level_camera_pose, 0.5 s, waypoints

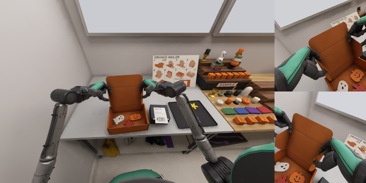R 31 374 391, -40 90 17, -29 -30 91, 21, tips 16 22 124, 15 73 125, 6 43 74, -10 40 66, -21 39 60. L -160 372 367, 35 90 25, -9 30 -95, 23, tips 14 -20 124, 15 -73 126, 6 -44 75, -10 -40 66, -21 -39 59. Base. Head -9 40. Camera 1381, 1 68 73, 100 -1 0
R508594348460590517471470591021t500500500i500500500m500500500r500500500l500500500 L460593342535590525491530405023t500500500i500500500m500500500r500500500l500500500 B500500500 E500500

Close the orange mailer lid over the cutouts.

R505594347460590517473470592023t502498501r500500499 L463593342536590525494529405022t504499500i500500499m500500501r500499500
